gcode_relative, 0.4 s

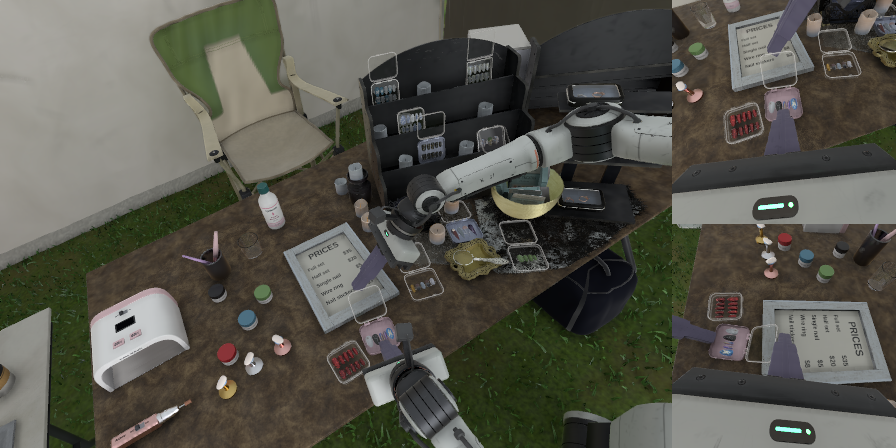R 661 -129 52, 45 44 -78, 70 -71 0, 0. L 555 -24 24, 50 -50 -71, -71 -70 0, 0. Camera 374 279 751, 43 -56 -71, -87 -46 -17

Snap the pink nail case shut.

T1 G91 G1 X-22.9 Y23.8 Z23.0
T2 G91 G1 X0.0 Y0.0 Z0.0 A0.0 B0.0 C0.0 S0.2
